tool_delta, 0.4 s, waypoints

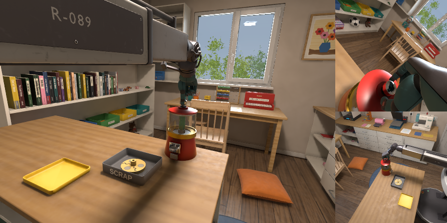R 73 133 739, 1 100 0, 18 0 98, 19, tips 15 21 121, 15 75 123, 7 34 80, -9 30 73, -18 31 65. Base. Camera 380, 1 24 97, 100 -4 0

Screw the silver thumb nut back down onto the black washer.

R498501500499500395494t500503500i500491499m500502507r500501505l500501505 B500500500
